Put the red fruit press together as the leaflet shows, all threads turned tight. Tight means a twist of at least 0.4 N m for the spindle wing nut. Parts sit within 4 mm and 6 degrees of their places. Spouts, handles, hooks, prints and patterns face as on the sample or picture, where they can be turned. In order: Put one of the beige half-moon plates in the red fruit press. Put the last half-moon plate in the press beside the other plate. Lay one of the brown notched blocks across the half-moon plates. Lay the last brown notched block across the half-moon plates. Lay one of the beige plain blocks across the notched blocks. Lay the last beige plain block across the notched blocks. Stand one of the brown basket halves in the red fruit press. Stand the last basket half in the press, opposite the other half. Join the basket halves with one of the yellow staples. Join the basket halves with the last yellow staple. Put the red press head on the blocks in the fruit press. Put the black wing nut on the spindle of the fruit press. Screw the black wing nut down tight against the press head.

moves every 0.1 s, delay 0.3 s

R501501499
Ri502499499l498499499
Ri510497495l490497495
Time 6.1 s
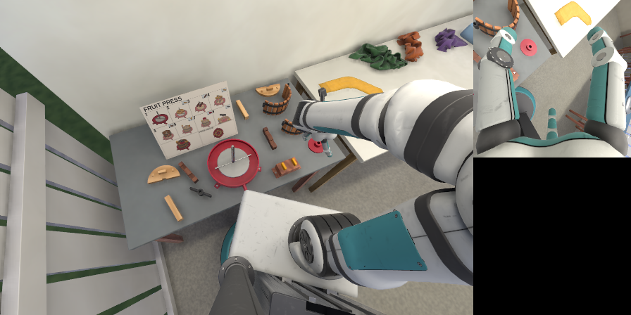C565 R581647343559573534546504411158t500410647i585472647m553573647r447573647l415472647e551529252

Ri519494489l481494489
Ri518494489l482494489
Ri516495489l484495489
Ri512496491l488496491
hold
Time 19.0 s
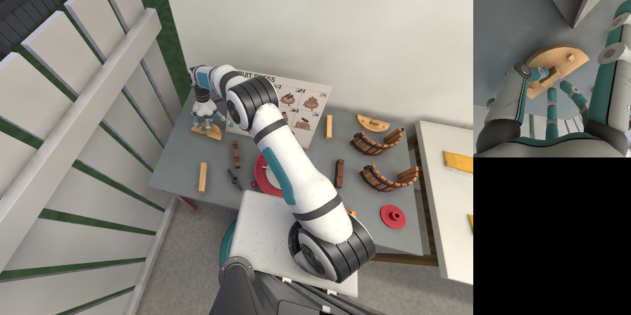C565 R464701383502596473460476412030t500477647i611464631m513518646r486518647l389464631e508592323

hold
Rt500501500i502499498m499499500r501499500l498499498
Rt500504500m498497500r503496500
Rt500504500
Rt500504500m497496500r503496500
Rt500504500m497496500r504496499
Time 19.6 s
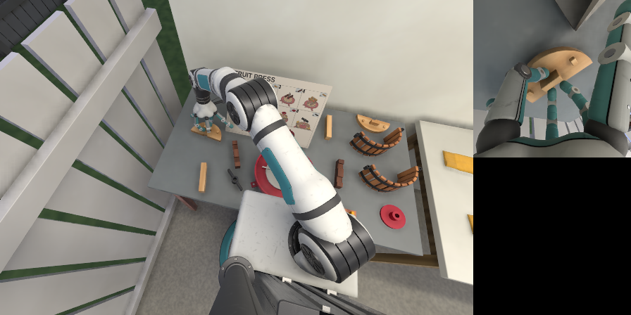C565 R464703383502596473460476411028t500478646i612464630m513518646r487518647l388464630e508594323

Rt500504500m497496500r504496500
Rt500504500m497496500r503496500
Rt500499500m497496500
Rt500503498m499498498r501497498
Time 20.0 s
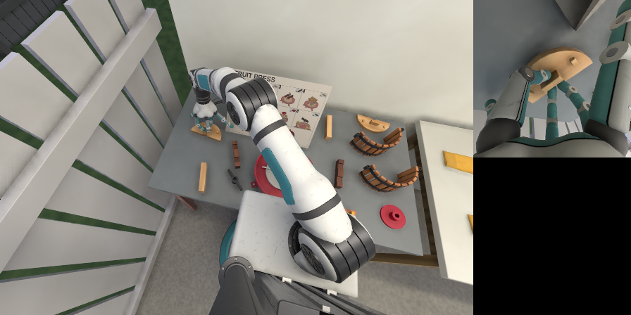C565 R464703383502596473460476412017t500483646i613463629m510514647r491513647l387463629e508594323

Rt500509495i498501502m496494495r504493495l502501502
Rt500515492i494502505m494491493r507490493l506502505
Rt500515491i492502507m494490493r507489492l508502507
Rt500514492i492503507l508503507
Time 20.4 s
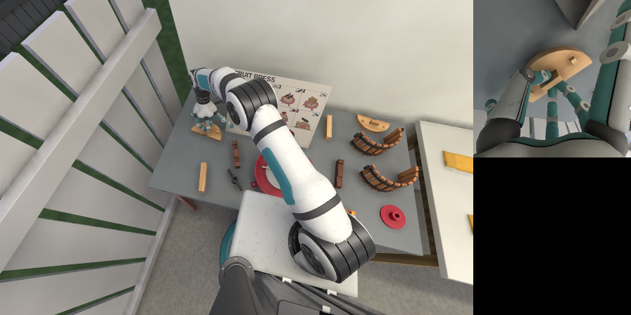C565 R464703383502596473460476411013t500484646i613463629m508512647r492511647l387463629e508594323

R501497499i495502504r506489493l505502504
R501491499i496501503m495490494l504501503
R500482499i497501502l503501502
R501474498
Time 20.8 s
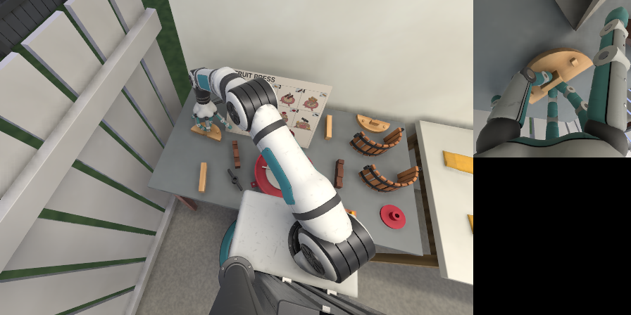C565 R464703383502596473460476411011t500486646i604466637m507511645r493511646l396466637e508594323

R502467496
R504465493i498501501m496490495r505489494l502501501
R506472490i497501502l503501502
R507482488
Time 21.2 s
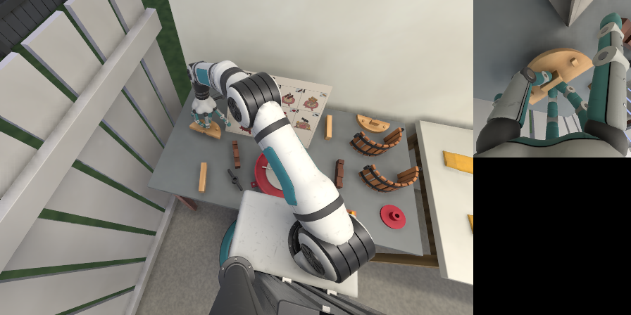C565 R464694383501596473460476411010t500486646i600468640m507511645r494511646l400468640e509589322

R505491492i496501502l504501502
Rt500515491i498501501r504489493l502501501
hold
Ri497501501l503501501
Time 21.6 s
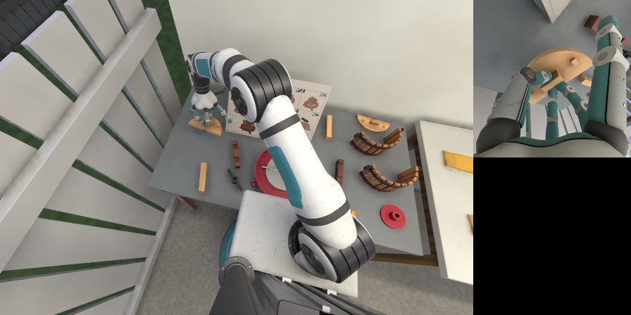C565 R466684379501596473460476411010t500486646i597468642m507510646r494510646l403468641e511578318

B500499500
B496493500
Ri496501502l504501502 B490481500
B483468500
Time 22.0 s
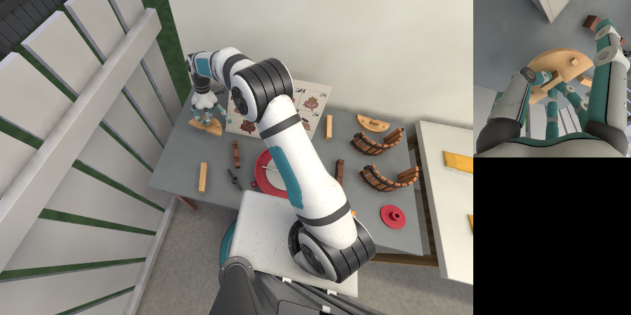C565 R467684379502596473460476411010t500486646i594470643m507510645r493510646l406470643e512577317

B478457500
B474451500
B474450500
B476454500
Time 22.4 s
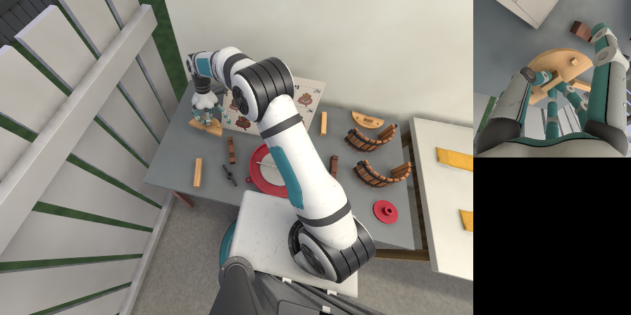C565 R467683378502596473460476412010t500486646i590471645m507510645r493510646l410471645e511576318

Rm497490495r503489494 B480461500
B485471500
B491484500
hold
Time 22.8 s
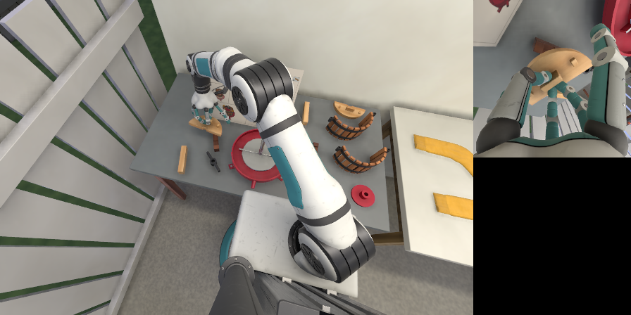C565 R466683379501596473460476411010t500486646i589471645m507510645r493510646l411471645e509577320

hold
hold
R502499498
hold
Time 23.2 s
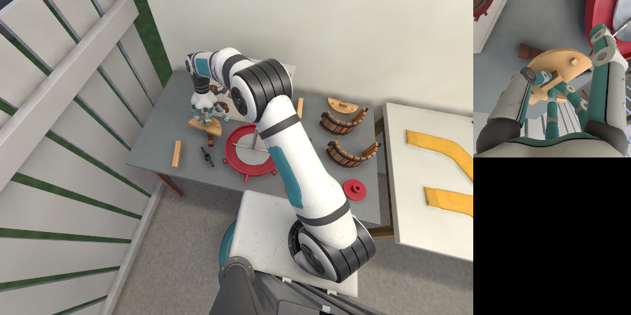C565 R466684379501596473460476411010t500485646i589471645m507510646r493510646l411471645e511577318

hold
hold
hold
R503496498502499501500m498490494r502489494
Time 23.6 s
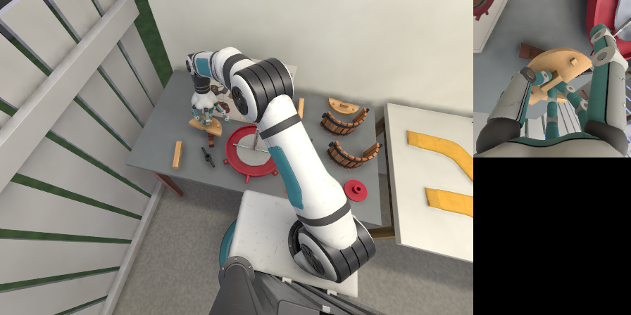C565 R467683379501596473460476411010t500485646i589471645m507510646r493510646l411471645e511577318

R508492497505499502500
R518490494505498502500
R528492491504497501500
R539495489502496500500m499490496
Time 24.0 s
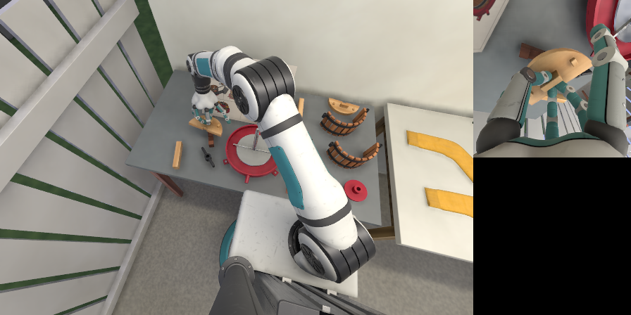C565 R467682378501597475461478411010t500485646i589471645m507510645r493510646l411471645e512575317

R547498488499496499500
R551500487498496499500
R551500486497495498500
R551500486497495498500
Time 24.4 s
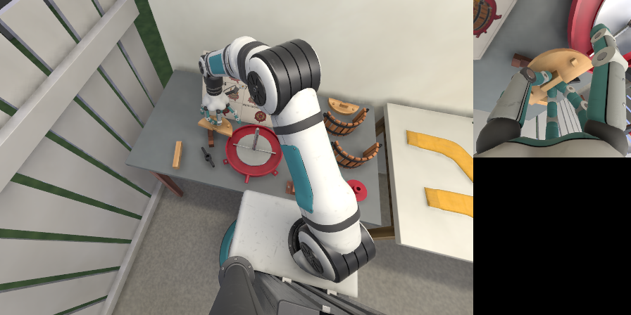C565 R481680375501598480466481408010t500485646i589471645m507510645r493510646l411471645e518564312

R551501486498496498500
R548501486498497499500
R544503486
R533506486
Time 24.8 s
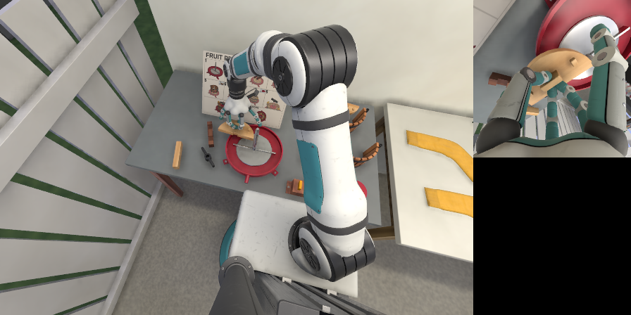C565 R504680369504597476472478407010t500485646i589471645m507510646r493510646l411471645e528557310

R522509486500499499500t500516490m499490495r502490495
R510510488
R503508491
R500504495
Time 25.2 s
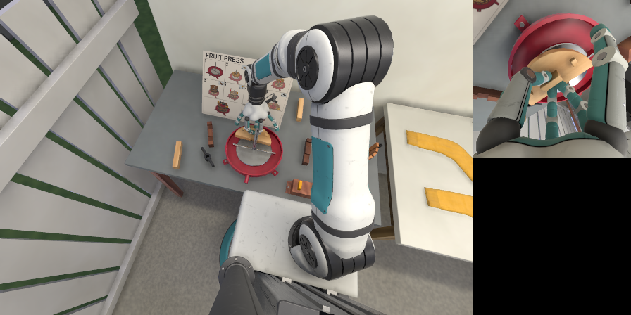C565 R520682363505597475473477406010t500485646i589471645m507510646r493510646l411471645e535552308

hold
hold
hold
R501503499
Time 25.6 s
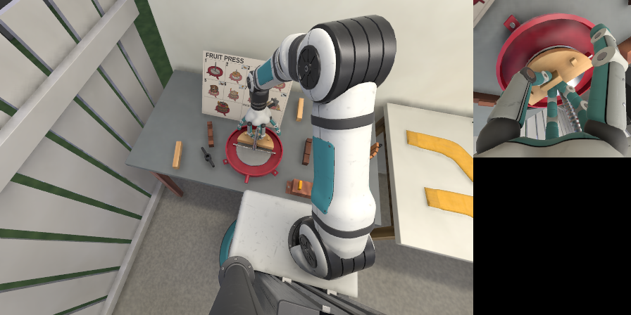C565 R522685360506597475474477406010t500485646i589471645m507510645r493510646l411471645e536552307

R500506500499500500500
R500507500
R500507499
R500507497
R500507495
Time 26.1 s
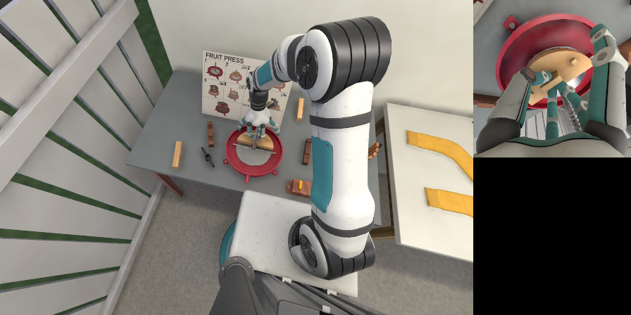C565 R522686361506596474474476406010t500485646i589471645m507510645r493510646l411471645e536553308

R500504495
R500502496
Rr501488494
hold
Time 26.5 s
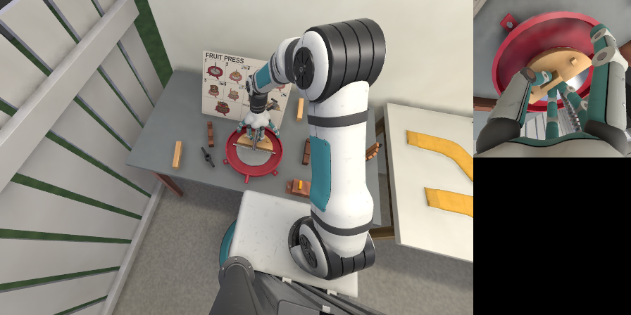C565 R521689360506596474474476406011t500486646i589471645m508511646r493511646l411471645e535554310

hold
Rt500508495m500494497r501494497
Rt500499500m500499500r501500500
Rm501500500r500501500
Rm501501500r499500500
Rt500500499r499500500
